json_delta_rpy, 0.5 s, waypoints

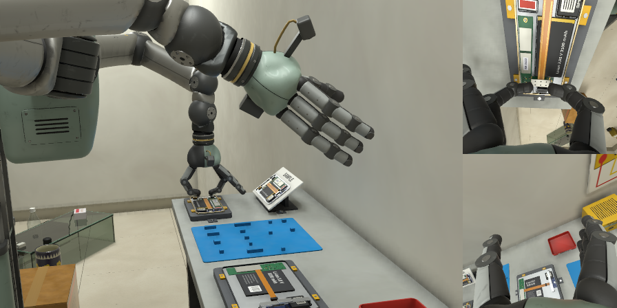R 441 -485 1189, 86 -9 -50, -29 -90 -33, 126, tips 0 -75 145, 23 74 147, 0 74 147, -23 74 147. L 419 286 879, -2 1 -100, -99 10 2, 21, tips 0 21 129, 23 -103 129, 0 -18 131, -23 -103 129. Base. Camera 82 -1180 1298, 27 94 -20, 96 -28 -4

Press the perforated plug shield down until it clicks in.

{"right": {"position": {"x": 0.0, "y": 0.2, "z": 0.1}}, "left": {"position": {"x": 0.1, "y": -0.4, "z": -7.1}, "rotation": {"roll": -0.2, "pitch": -0.7, "yaw": 0.0}, "grip": 0.13, "thumb": {"thumb_x": 0.0, "thumb_y": -3.2, "thumb_z": -0.2}, "index": {"index_x": 0.0, "index_y": 0.0, "index_z": -1.0}, "middle": {"middle_x": 0.0, "middle_y": 2.2, "middle_z": 0.0}, "ring": {"ring_x": 0.0, "ring_y": 0.0, "ring_z": 1.0}}, "base": {"forward": 0.0, "left": 0.1, "turn_left": 0.0}}
